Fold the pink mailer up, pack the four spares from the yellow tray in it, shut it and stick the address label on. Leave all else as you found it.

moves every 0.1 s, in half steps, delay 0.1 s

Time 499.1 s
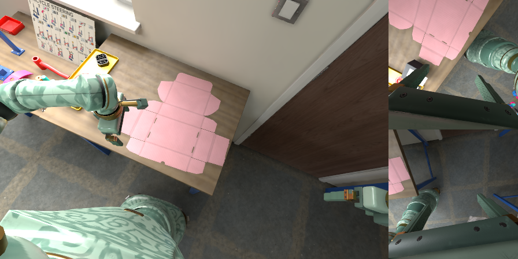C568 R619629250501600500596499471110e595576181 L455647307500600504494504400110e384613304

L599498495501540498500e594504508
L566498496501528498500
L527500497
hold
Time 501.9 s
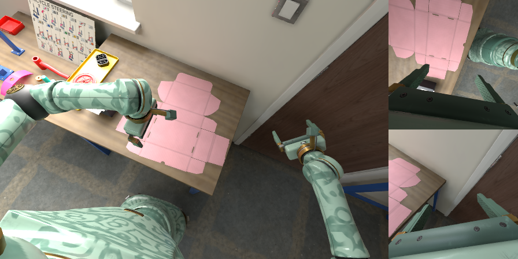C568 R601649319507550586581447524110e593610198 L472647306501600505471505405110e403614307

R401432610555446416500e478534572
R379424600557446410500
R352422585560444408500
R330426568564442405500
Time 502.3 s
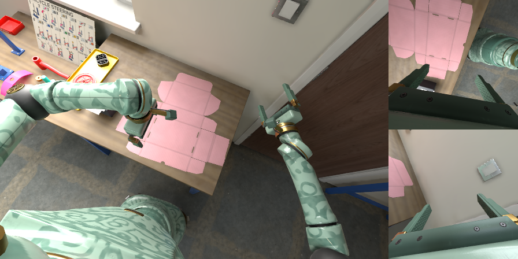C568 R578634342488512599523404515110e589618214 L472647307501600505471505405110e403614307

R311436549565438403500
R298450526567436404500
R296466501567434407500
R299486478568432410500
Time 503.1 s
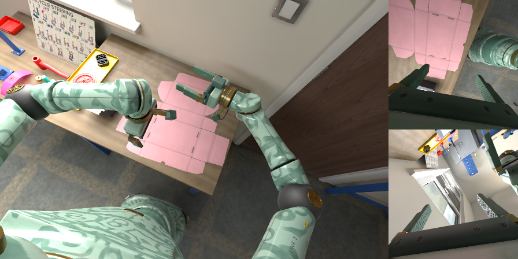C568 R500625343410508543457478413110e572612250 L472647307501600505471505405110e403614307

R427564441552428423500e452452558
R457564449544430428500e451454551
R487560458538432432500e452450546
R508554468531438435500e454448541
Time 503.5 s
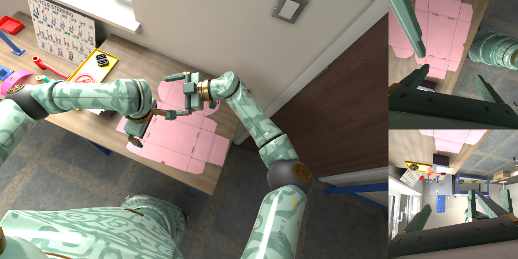C568 R486639332414550504509524403110e562603262 L472647307501600505471505404110e403614307

R526542478527444439500e456450535
R537530486522448444500e457454529
R544518495518454446500e460456523
R546510500514462450500e463462521
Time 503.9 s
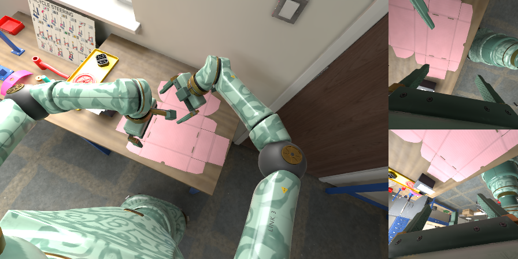C568 R492647328446583487558526423110e553592269 L472647307501600505471505405110e403614307

R544502504510468457500e465464517
R540496506507474463500e471472511
R536490506506478469500e474474511
R529490505503484474500e478478506
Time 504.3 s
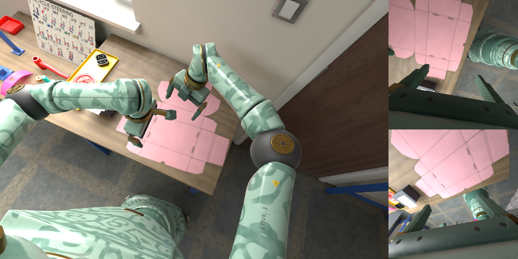C568 R501648329477596485579510440110e546585273 L472647307501600505471505405110e403614307

R522490505503488481500e486486504
R515494502502492488500
R508494502501496494500
hold
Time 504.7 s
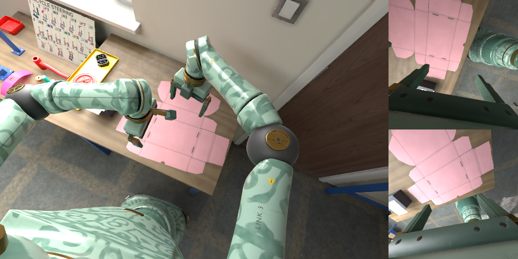C568 R505646330490598485585501447110e543582274 L472647307501600505471505405110e403614307

hold
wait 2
R499500497
hold
hold
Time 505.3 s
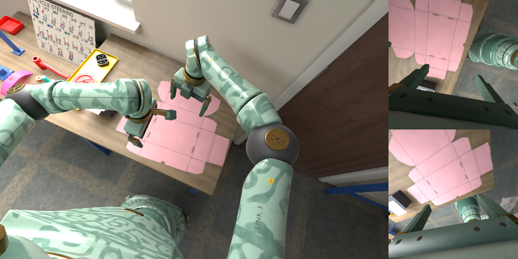C568 R505646330491598485585500447110e543581274 L472647307501600505471505405110e403614307

hold
R501502498 L500504500e498494504
R500512500e501510503 L500512500e491486511
R500522500e503518504 L500522500e490486518
R498532499e504528505 L500530500e492494518
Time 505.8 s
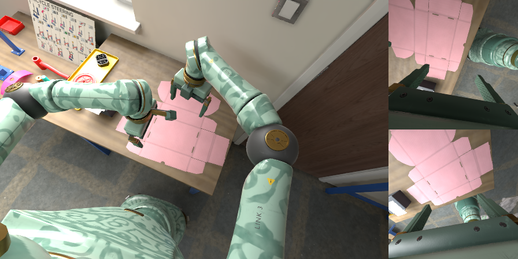C568 R505647330490598485585500447110e543582274 L472648307501600505471505404110e402613308

R500540500e506534506 L500538500e493504517
R500546500500500500500e508540507 L498546499e494512515
R501546498e508540507 L499546497e496518516
R501544498e510538508 L500544500e498520515
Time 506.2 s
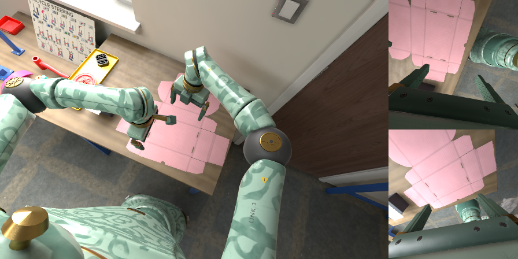C568 R505656330491598485585500447110e544590275 L472657307501600505471505404110e401614311

R500540500e510538508 L500540500e499522513
R498536499e510536508 L498536499e499524513
R498538499e510536508 L498538499e501524514
R501542498e511540509 L498542499e501528514
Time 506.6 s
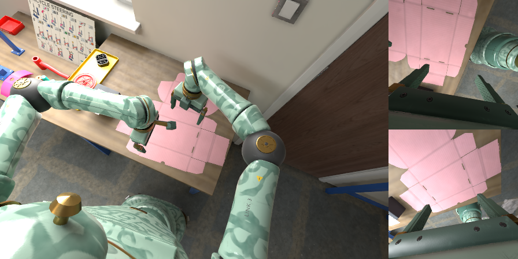C568 R505665330491598485585500447110e546598277 L472666307501600505471505405110e401618314

R501544498e511542509 L500544500497500501500e503530515
R500542500e510542510 L501542498e503530515
R500540500e510540510 L501540498e503528515
R499540497e510540510 L500540500e503528515
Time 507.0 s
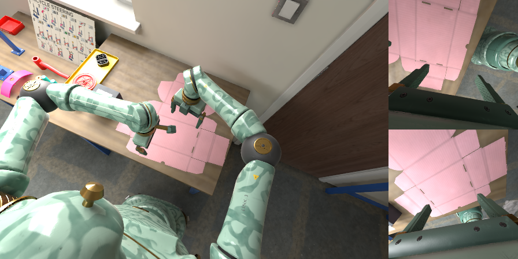C568 R505675330491598485585500447110e549607279 L472676307501600504471504404110e401625318

R501540498e510540510 L498540499e503528515
R501540498e510540510 L499540497e503530515
R500538500e510538510 L500538500e503528515
R499540497498500499500e510540510 L500540500e505528516
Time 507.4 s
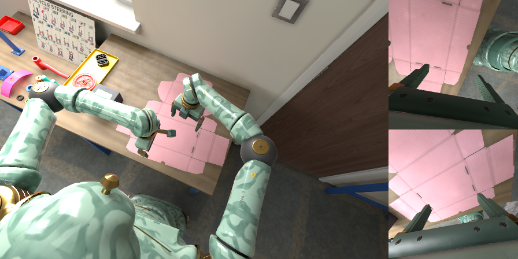C568 R505684330491598485585500447110e552615281 L472685307501600504471504404110e402631321

R499540497e512540511 L500538500e505528516
R500542500e514542512 L498542499e505530516
R500540500e515542510 L499542497e506530517
R500540500e515540510 L498542499e506528517
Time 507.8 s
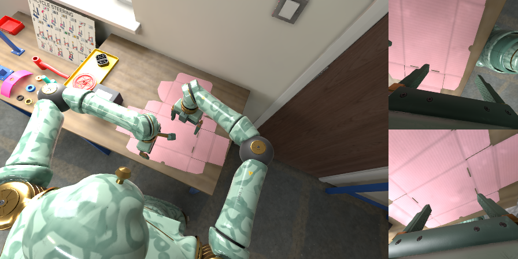C568 R505693330491598484585499447110e554624283 L472694307501600504471504404110e402637324

R499540497e515540510 L498540499e506526517
R499540497e515540510 L500540500e508524518
R500536500e515536510 L501536498502500501500e510520519
R501528498502500501500e517532511 L499528497e510516519
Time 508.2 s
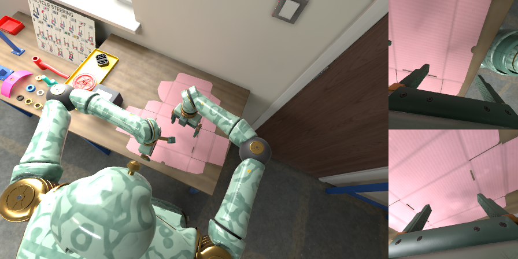C568 R505702330491598485585499447110e557633286 L472703307501600504471504404110e404643328

R499516497e514522508 L499518497e507504513
R499506497e504510505 L499508497e503492506
Le502488501
hold
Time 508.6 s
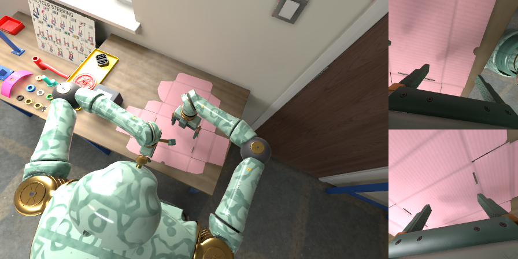C568 R505706330491598485585500447110e560637287 L472707307501600505471505404110e406644331

L500502500
hold
hold
R496514500500486500490 L496514503501500498500
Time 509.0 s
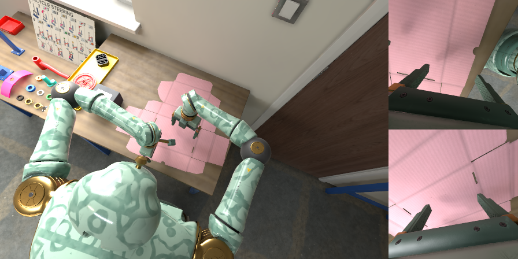C568 R505706330491598485585500447110e560637287 L472707307501600504471505404110e406643331

R494528503500472500480 L494528506501498498500
R493534505500466500500 L493532505
R495534504500468500500 L495528504501498498500
R497532501501480498500 L496524503
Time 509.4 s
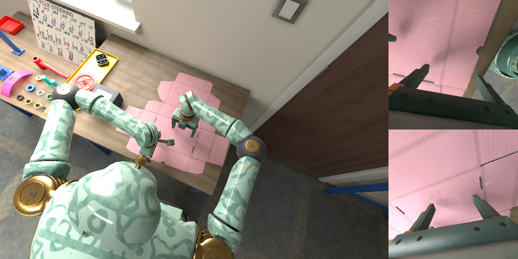C568 R504711330493598484592500462090e557639289 L471712308502600505472505404110e404647331

R498528499501492498500 L497520501
R500520500 L500512500
R501520498498500499500 L500512500
hold
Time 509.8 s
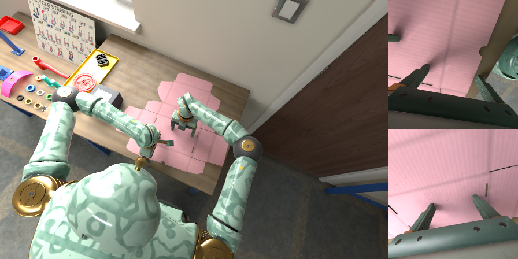C568 R504714331495599484595500470089e555641290 L471715308502600505472505404110e403650331

hold
R501526498 L501506503
R501530498 L502504508
R501532498 L504502514
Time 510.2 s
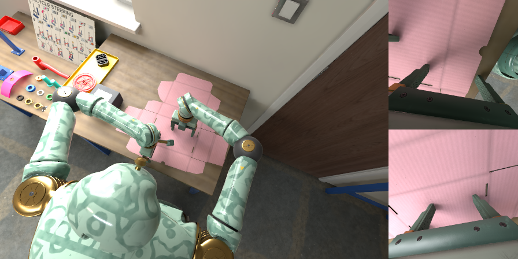C568 R504714331495599484595501470089e555641290 L471715308501600504472504404110e403650331

L505502519
hold
hold
hold
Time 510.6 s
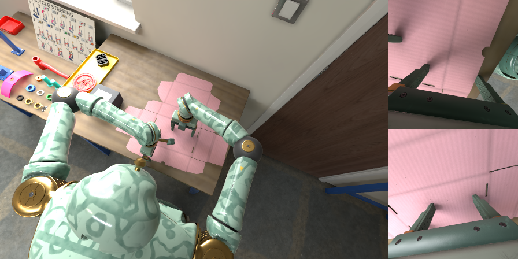C568 R504714331495599485595501470089e555641290 L471715309502600504472504404110e403650331

L501496510
L502490508
L499490502
L498496495
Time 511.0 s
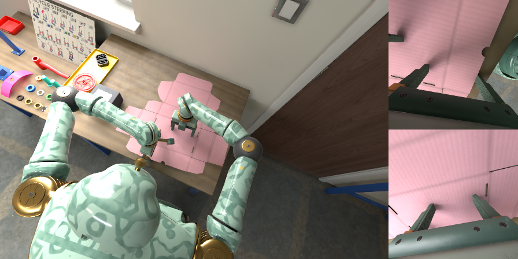C568 R504714331495599485595501470089e555641290 L471714309502600505472505404110e403649331

L498506495
L500512500
L503510511
L505504516
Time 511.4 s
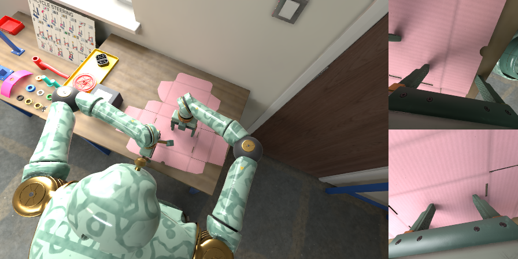C568 R504714331495599485595501470089e555641290 L471714308502600505472506404110e403649331

L505498516
L503490511
L503482511
L502480513
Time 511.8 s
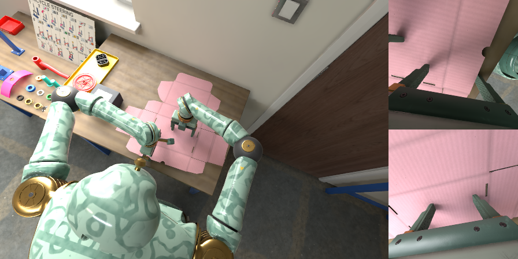C568 R504714331495599485595501470089e555641290 L471713309502600505472505404110e403649331

L504478514
L505476516
L505472519505498498500
L506468522510498499500
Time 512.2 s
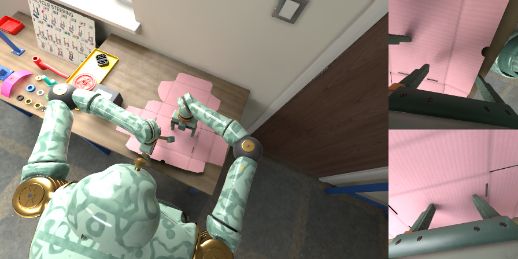C568 R504714331495599485595501470089e555641290 L471709310502600505472505404110e403645331

R499532497 L509466525514500496500
L510466528515500494500
L509466533515498494500
L510470535515498494488
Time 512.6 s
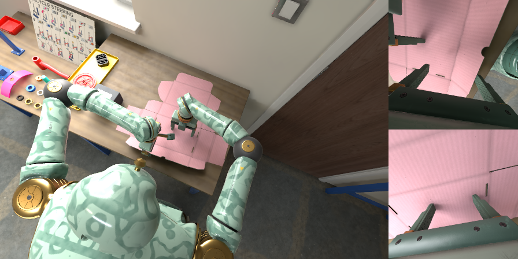C568 R504714331495599485595501470089e555641290 L472701314504599513472513405110e403640330

L511476538512498495500
L511482538511498497477
L510490535508500498500
L509496533505500498481
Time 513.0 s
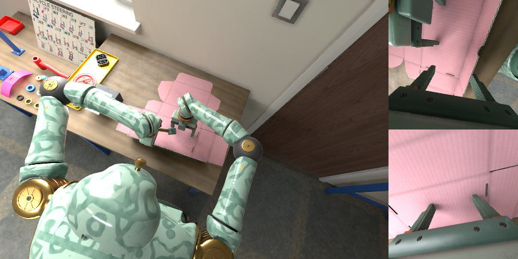C568 R504714331495599485595501470089e555641290 L474696320506598520473521406083e403636330

L509504533e501518503
L509510533498500499486e501520503
L509518530492500502500e501520503
L508522527489500503494
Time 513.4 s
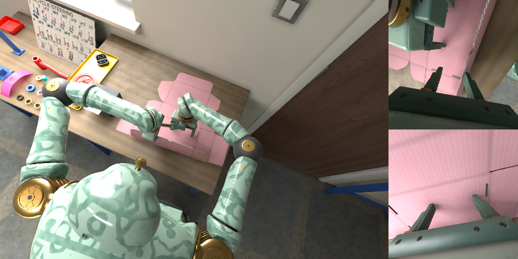C568 R504714331495599485595501470089e556641290 L476697325506598519473520406051e403638331

L505526523489500503500
L505524521492500502500
hold
L501506503
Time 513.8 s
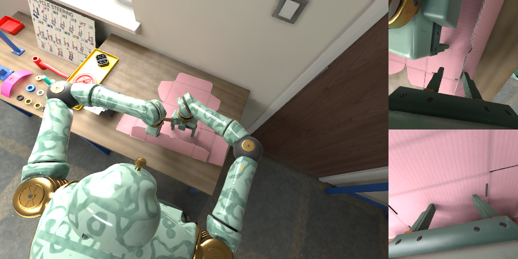C568 R504714331495599485595501470089e555641290 L477701329504599512473513405045e403642331

L495502481497500501500
L487502461497500501489
L483506452
L482510449499500502476
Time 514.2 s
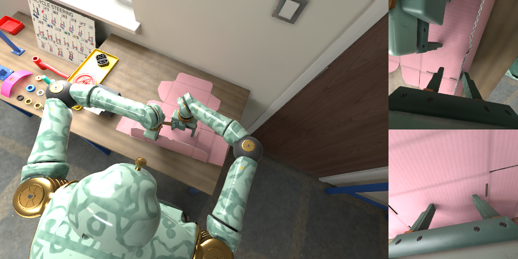C568 R504714331495599485595501470089e555641290 L475702323504599511472512405034e403642331

L485514448
L487516454
L490512472498500499500
hold
